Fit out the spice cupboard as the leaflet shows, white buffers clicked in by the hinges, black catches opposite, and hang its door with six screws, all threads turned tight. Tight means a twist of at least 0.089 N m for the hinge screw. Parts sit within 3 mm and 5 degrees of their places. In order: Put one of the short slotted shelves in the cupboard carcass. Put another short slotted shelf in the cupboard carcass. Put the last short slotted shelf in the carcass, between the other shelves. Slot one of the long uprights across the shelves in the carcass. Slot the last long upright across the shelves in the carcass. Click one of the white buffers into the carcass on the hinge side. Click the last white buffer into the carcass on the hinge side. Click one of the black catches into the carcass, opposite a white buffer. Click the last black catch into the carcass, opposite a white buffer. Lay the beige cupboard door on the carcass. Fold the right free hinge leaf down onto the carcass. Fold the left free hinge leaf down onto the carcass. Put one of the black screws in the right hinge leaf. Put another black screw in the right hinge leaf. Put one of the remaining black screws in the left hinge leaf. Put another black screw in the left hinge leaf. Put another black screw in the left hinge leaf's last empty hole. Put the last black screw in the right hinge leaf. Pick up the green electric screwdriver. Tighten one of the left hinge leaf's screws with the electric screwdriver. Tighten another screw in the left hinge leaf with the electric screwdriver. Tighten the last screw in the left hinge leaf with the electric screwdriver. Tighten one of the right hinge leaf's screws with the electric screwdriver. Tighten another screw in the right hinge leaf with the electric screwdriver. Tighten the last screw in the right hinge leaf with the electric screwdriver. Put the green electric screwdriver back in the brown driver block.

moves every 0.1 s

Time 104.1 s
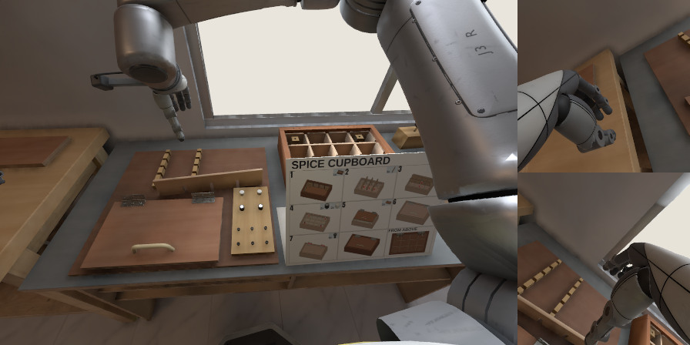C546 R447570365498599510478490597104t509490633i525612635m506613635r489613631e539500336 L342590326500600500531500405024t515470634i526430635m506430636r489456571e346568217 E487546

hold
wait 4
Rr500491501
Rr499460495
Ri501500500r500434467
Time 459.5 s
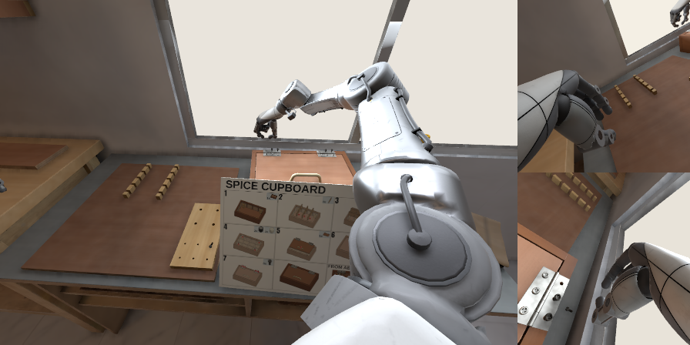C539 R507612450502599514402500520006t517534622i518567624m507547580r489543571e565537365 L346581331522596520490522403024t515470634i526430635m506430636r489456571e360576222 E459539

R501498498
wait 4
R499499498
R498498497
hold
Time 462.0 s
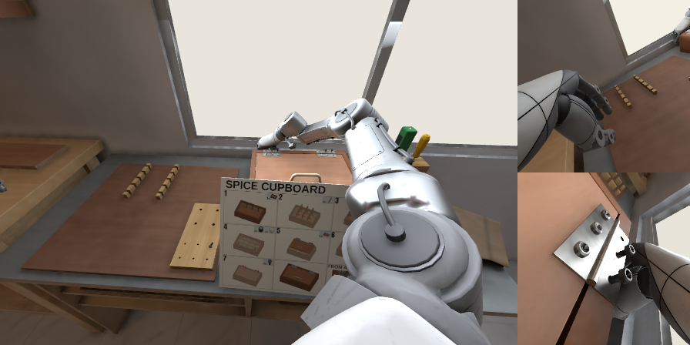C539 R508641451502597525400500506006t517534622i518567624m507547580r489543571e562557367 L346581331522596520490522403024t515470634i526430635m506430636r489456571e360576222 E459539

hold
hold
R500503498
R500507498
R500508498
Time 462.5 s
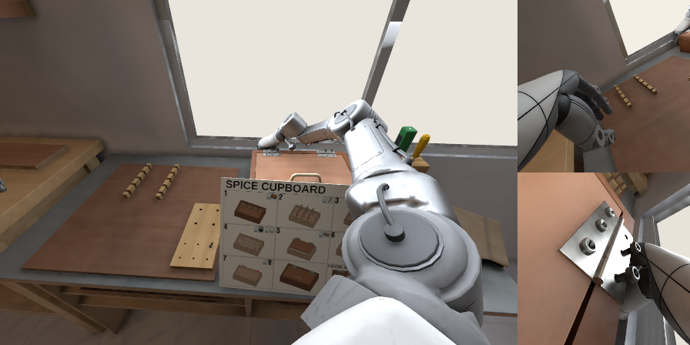C539 R508643451502597525400501506006t517534622i518567624m507547580r489543571e562558367 L346581331522596520490522403024t515470634i526430635m506430636r489456571e360576222 E459539

R499506498
R500503498
Rr500501500
hold
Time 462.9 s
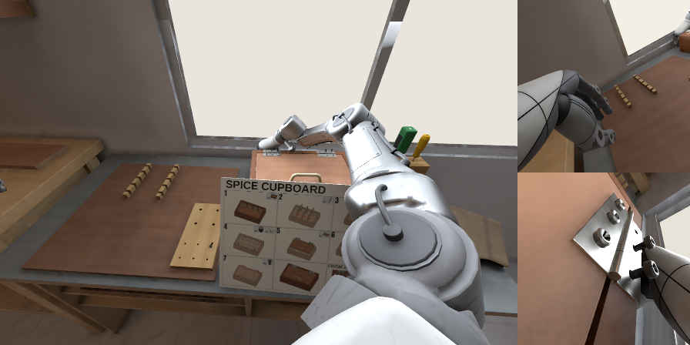C539 R508645451502597525400500506006t517534622i518567624m507547580r489544571e561559367 L346581331522596520490522403024t515470634i526430635m506430636r489456571e360576222 E459539

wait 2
Rt500504500i500496500
Rt501505500i500495500
Rt501505500i501495500
Rt501505500i501494500
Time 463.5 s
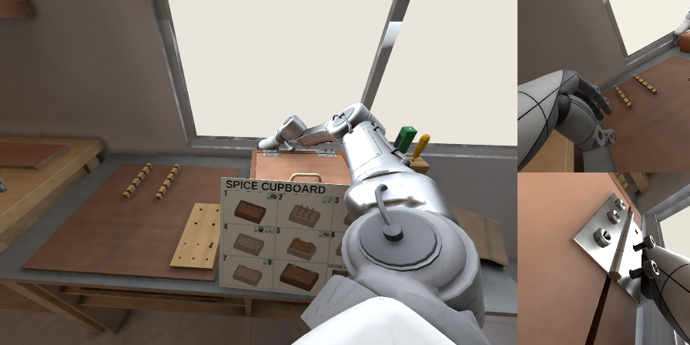C539 R508645451502597525400500506000t518539623i519563624m507547580r489544571e561559367 L346581331522596520490522403024t515470634i526430635m506430636r489456571e360576223 E459539

Rt501505500i501494500
Rt501505500i500494500
Rt500502499i500498498
Rt501505498i501496497m499500498r500500498
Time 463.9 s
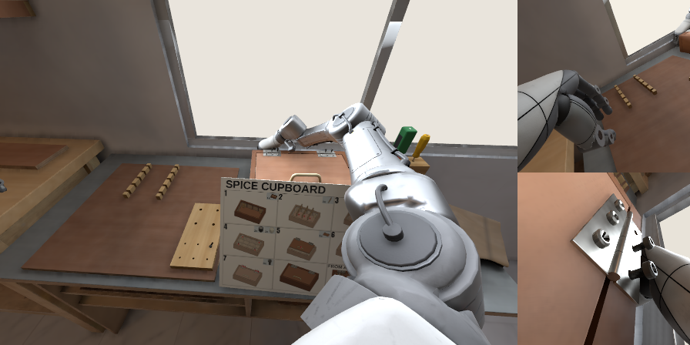C539 R508645451502597525400501506000t518541623i519559625m507547580r489544571e561559367 L346581331522596520490522403024t515470634i526430635m506430636r489456571e360576223 E459539

Rm500500496r500500497
Rr500500497
Ri500496498m500500497r500500497
Rt500506498i500495498m500500497r500500497
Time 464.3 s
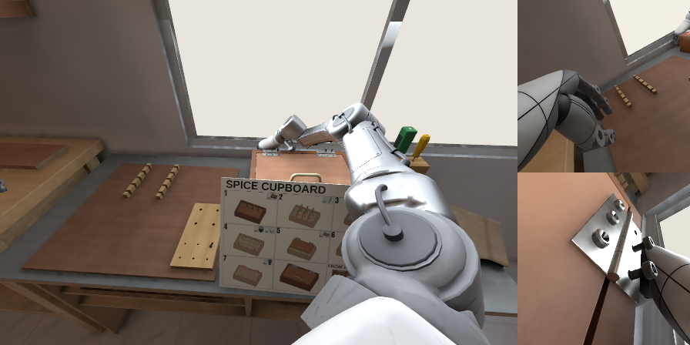C539 R508645451502597525400501506000t518541623i520559624m507547576r489544568e561559367 L346581331522596520490522403024t515470634i526430635m506430636r489456571e360576223 E459539

Rm500500497r500500497
Rt501505498i501497499m500500497r500501497
Ri501496498m500501498
hold
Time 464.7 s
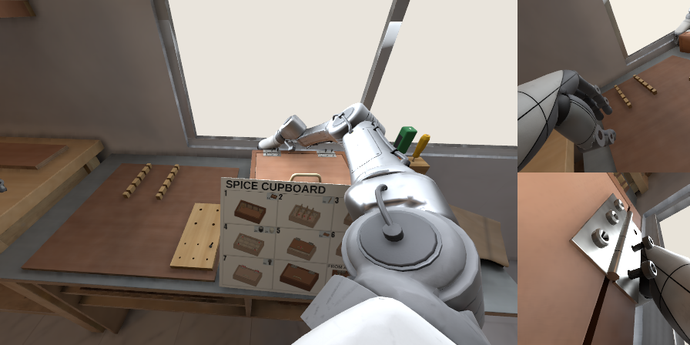C539 R508645451502597525400501506000t518542623i520559624m507547572r489545564e561559367 L346581331522596520490522403024t515470634i526430635m506430636r489456571e360576223 E459539

hold
R500498498i500496499
R500497498m500500501
R500496498
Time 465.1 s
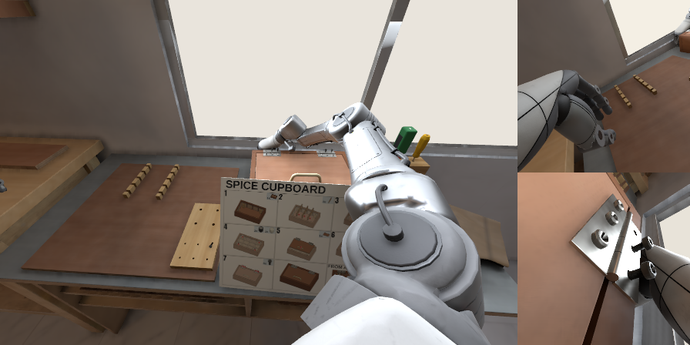C539 R508645451502597525400501506000t518542623i519559624m507548572r489545564e561559367 L346581331522596520490522403024t515470634i526430635m506430636r489456571e360576222 E459539

R500495497t500504498i500497498r500500501
R500493497i501497498
R500491496i501497498
R499489496t500502500m500500501
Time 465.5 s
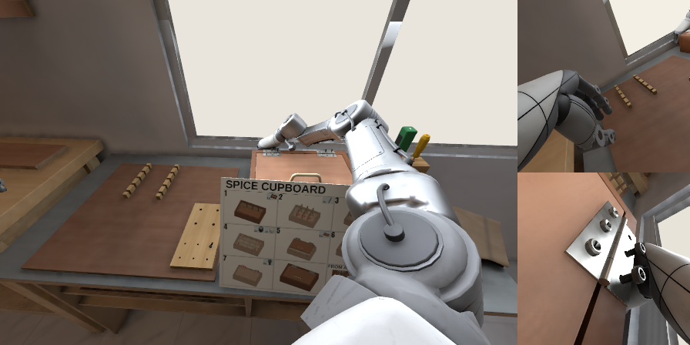C539 R508643451502597525400501506000t519544621i520558623m507548572r489545565e563557367 L346581331522596520490522403024t515470634i526430635m506430636r489456571e360576222 E459539

R499486495
R500483495i500497499
R500481494t500502499m500500499
R499482494t500503499i500496498r500500499
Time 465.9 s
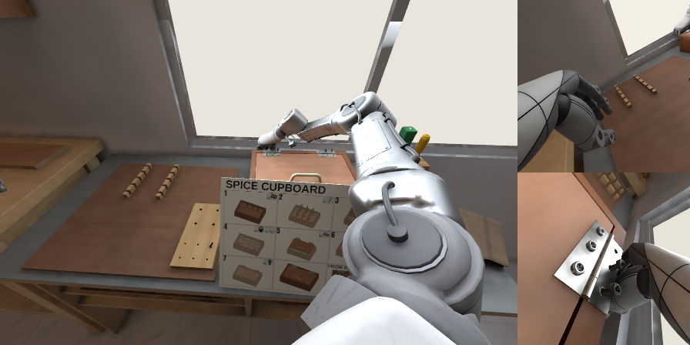C539 R508637449502597525400501506000t519544622i519557623m507547573r489545565e565552366 L346581331522596520490522403024t515470634i526430635m506430636r489456571e360576222 E459539

R500484495t500504499i501495498m500500498r500500498
R500488496t500501500i500498499r500500499
R500492497t500501500m499500500
R499495497t500502499i500498499m500500501r500500501
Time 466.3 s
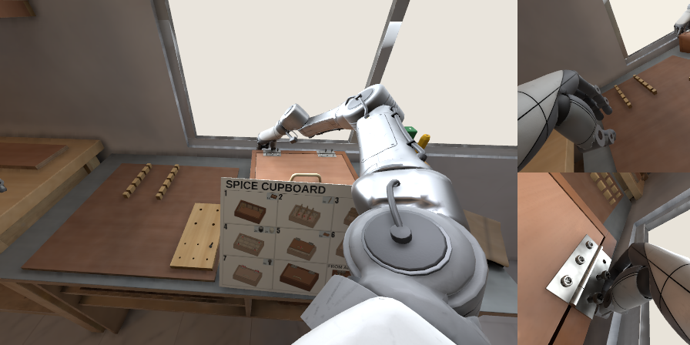C539 R508632448502597525400501506000t519544622i519557624m507548571r489545563e567548366 L346581331522596520490522403024t515470634i526430635m506430636r489456571e360576223 E459539

Rm500500502
Rr500500501
hold
Rr500500501
R500494499498501500500t500501500i500498499m500500501
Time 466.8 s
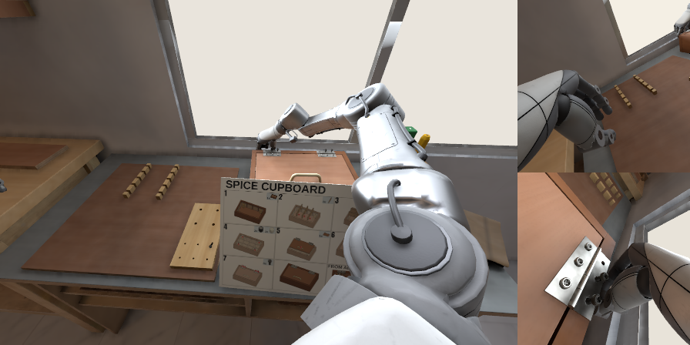C539 R508632448502597525400501506000t519544622i519557624m507547573r489545565e567548366 L346581331522596520490522403024t515470634i526430635m506430636r489456571e360576222 E459539

R500484500495501501500t499497500i500503499m500500502r500499503
R500475501492501501500t499492500i499507500m500498504r500499505
R500469502490502501500t499491500i499508500m500498505r500499505
R500470502490502501500r500499504
